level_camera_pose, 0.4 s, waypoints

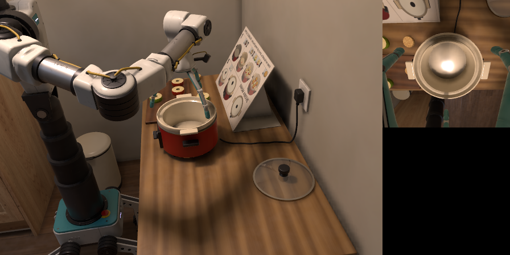R -71 637 1023, -1 100 0, -42 0 -91, 175, tips 0 -118 187, 106 61 184, -106 62 184. Camera 807, -5 58 81, 100 9 0
R482659506499600500458500409175t500500500i500500500m500500500

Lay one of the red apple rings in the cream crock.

R482659506500600500458500409156t500539513i466481515m534480515
